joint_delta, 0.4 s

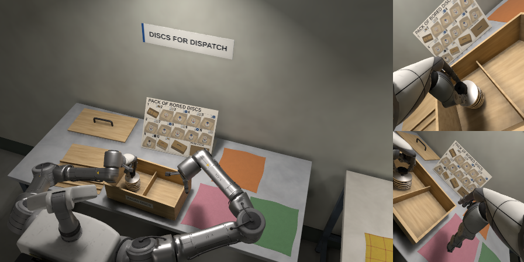R joints 68 74 -52 115 -107 70 -138, 575 -211 232, 0 0 -100, 95 30 0, 104, tips 9 -10 133, 25 112 135, 6 113 135, -11 113 131. L joints 52 40 -56 122 31 -96 74, 615 97 120, 0 1 -100, -100 4 0, 19, tips 14 -25 134, 17 -73 135, 7 -49 68, -11 -47 60. Torso joints 690. Base. Camera -433 -581 1539, 70 23 -68, 33 -95 2

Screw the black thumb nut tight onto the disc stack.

L498500499501498501501485t497488497i501512497m500500500r500501500 B500500500
